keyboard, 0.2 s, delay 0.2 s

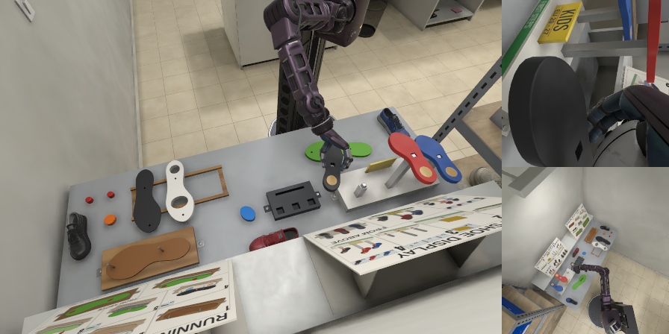R 225 694 442, -11 76 -64, 99 1 -16, 40, tips 13 13 104, 18 67 105, 4 65 105, -10 60 102, -23 62 92. Base. Camera 1640, -4 84 54, 100 4 0

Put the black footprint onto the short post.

> d30 f7 s14 q8 x15
